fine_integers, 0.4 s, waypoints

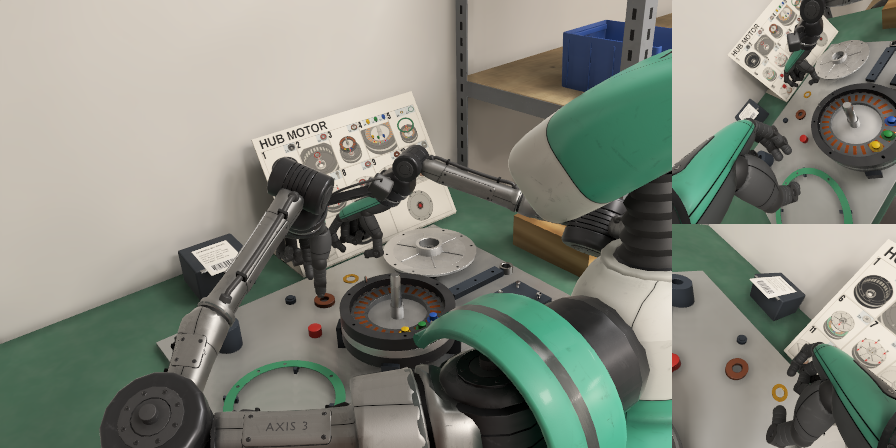R 675 -54 79, -9 18 -98, 93 38 -2, 26, tips 16 19 106, 16 76 107, 7 44 74, -10 40 66, -21 39 60. L 469 147 215, -1 1 -100, -91 41 1, 36, tips 15 -21 124, 24 -73 125, 6 -72 125, -10 -40 66, -21 -39 60. Base. Camera -269 554 742, 76 -46 -46, -56 -83 -9
67521,-5444,7898,-16539,-24610,-1443,2588,1592,1874,10636,1620,7564,10739,662,4362,7376,-971,3978,6621,-2129,3892,6000,46878,14660,21465,16996,-26343,-213,3609,1457,-2138,12430,2400,-7270,12489,611,-7225,12499,-976,-4045,6642,-2113,-3946,5987,0,0,0

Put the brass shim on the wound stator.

70348,-5681,4235,-17137,-24348,-1650,2615,1596,1864,10637,1599,7540,10716,661,4354,7376,-975,3974,6616,-2112,3893,6013,46873,14645,21479,16988,-26341,-207,3614,1461,-2078,12427,2402,-7256,12486,610,-7241,12580,-981,-4048,6587,-2088,-3865,6040,-1,6,1
